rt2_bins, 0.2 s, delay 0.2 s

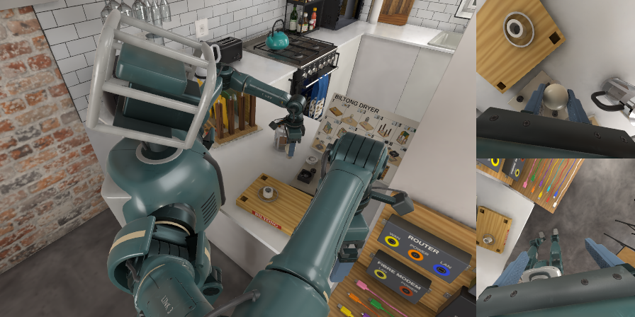R 357 -207 439, 0 0 -100, 0 -100 0, 110. L 429 412 165, 0 -1 -100, 1 100 -1, 41. Base. Camera 184 -497 899, 3 76 -65, 100 -4 0

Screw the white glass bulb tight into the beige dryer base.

0 128 128 128 128 128 128 0 115 110 122 128 128 181 167 128 128 128
